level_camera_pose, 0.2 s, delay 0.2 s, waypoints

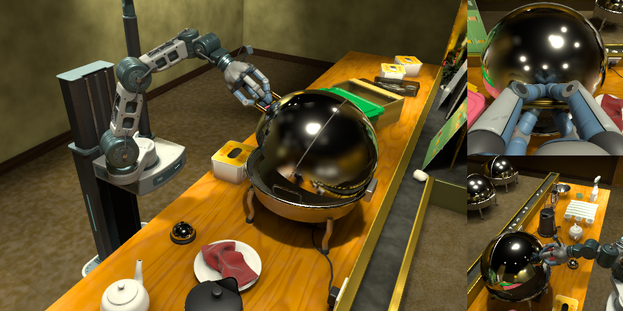R 106 494 1111, 73 52 -44, -68 60 -41, 0, tips 0 -8 158, 9 0 158, 0 10 155, -10 0 157. Camera 886, 1 53 85, 100 -1 0
R527623528573552456432560459000t500500500i500500500m500500500r500500500

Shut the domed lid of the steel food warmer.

R518646533569560459427557461000t500525484i465500473m500473480r531500477
